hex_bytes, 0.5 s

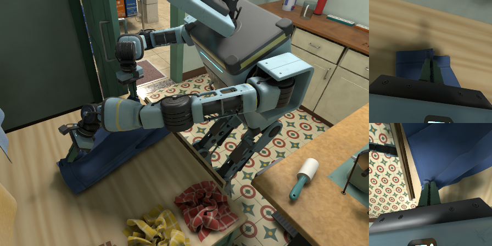R -210 672 924, 7 99 -8, -73 -1 -68, 3. L -398 725 579, -52 79 -32, -53 0 85, 5. Base. Camera 974, 3 68 74, 100 -4 0

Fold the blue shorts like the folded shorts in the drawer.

9BF80953281985680BFFF8937467017ED7A7834FFF800800800
